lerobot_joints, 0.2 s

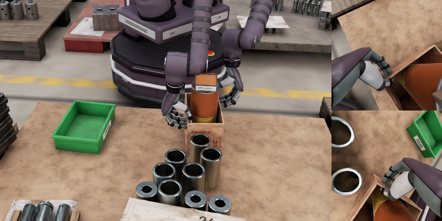R joints -8 63 -47 90 37 40 84, 544 -389 134, 34 49 -80, -55 -59 -59, 8, tips 16 31 138, 21 53 140, 5 55 140, -12 51 135, -27 52 121. L joints -5 76 28 82 100 -39 -51, 527 -200 138, -19 -61 -77, -66 -50 56, 8, tips 15 -27 139, 21 -50 140, 4 -51 140, -13 -48 136, -28 -48 121. Torso joints 44. Camera 1351 -1186 969, -62 54 -57, 65 76 1
{"right_j1.pos": -8.2, "right_j2.pos": 63.1, "right_j3.pos": -47.3, "right_j4.pos": 90.4, "right_j5.pos": 37.1, "right_j6.pos": 40.0, "right_j7.pos": 83.6, "right_grip.pos": 7, "right_thumb_x.pos": 16.0, "right_thumb_y.pos": 30.5, "right_thumb_z.pos": 138.5, "right_index_x.pos": 20.6, "right_index_y.pos": 53.2, "right_index_z.pos": 140.3, "right_middle_x.pos": 4.6, "right_middle_y.pos": 54.5, "right_middle_z.pos": 139.9, "right_ring_x.pos": -12.1, "right_ring_y.pos": 50.7, "right_ring_z.pos": 135.3, "right_little_x.pos": -27.3, "right_little_y.pos": 51.7, "right_little_z.pos": 120.9, "left_j1.pos": -5.4, "left_j2.pos": 76.2, "left_j3.pos": 28.1, "left_j4.pos": 82.2, "left_j5.pos": 100.0, "left_j6.pos": -38.6, "left_j7.pos": -51.1, "left_grip.pos": 7, "left_thumb_x.pos": 15.4, "left_thumb_y.pos": -27.1, "left_thumb_z.pos": 138.7, "left_index_x.pos": 20.6, "left_index_y.pos": -50.0, "left_index_z.pos": 140.3, "left_middle_x.pos": 4.2, "left_middle_y.pos": -51.2, "left_middle_z.pos": 139.8, "left_ring_x.pos": -12.6, "left_ring_y.pos": -48.1, "left_ring_z.pos": 136.2, "left_little_x.pos": -27.5, "left_little_y.pos": -48.3, "left_little_z.pos": 120.9, "t1.pos": 44.3}

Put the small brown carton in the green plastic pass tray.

{"right_j1.pos": -10.2, "right_j2.pos": 58.1, "right_j3.pos": -49.0, "right_j4.pos": 93.2, "right_j5.pos": 36.3, "right_j6.pos": 42.1, "right_j7.pos": 82.9, "right_grip.pos": 0, "right_thumb_x.pos": 16.1, "right_thumb_y.pos": 49.8, "right_thumb_z.pos": 132.1, "right_index_x.pos": 19.3, "right_index_y.pos": 38.9, "right_index_z.pos": 134.0, "right_middle_x.pos": 4.9, "right_middle_y.pos": 44.8, "right_middle_z.pos": 135.8, "right_ring_x.pos": -12.0, "right_ring_y.pos": 47.8, "right_ring_z.pos": 134.5, "right_little_x.pos": -27.3, "right_little_y.pos": 51.6, "right_little_z.pos": 120.9, "left_j1.pos": -3.9, "left_j2.pos": 72.7, "left_j3.pos": 31.2, "left_j4.pos": 84.5, "left_j5.pos": 103.4, "left_j6.pos": -40.4, "left_j7.pos": -54.0, "left_grip.pos": 0, "left_thumb_x.pos": 16.3, "left_thumb_y.pos": -49.8, "left_thumb_z.pos": 131.7, "left_index_x.pos": 19.2, "left_index_y.pos": -34.9, "left_index_z.pos": 133.2, "left_middle_x.pos": 5.0, "left_middle_y.pos": -41.7, "left_middle_z.pos": 135.5, "left_ring_x.pos": -11.7, "left_ring_y.pos": -43.2, "left_ring_z.pos": 134.0, "left_little_x.pos": -27.6, "left_little_y.pos": -48.3, "left_little_z.pos": 120.9, "t1.pos": 44.8}
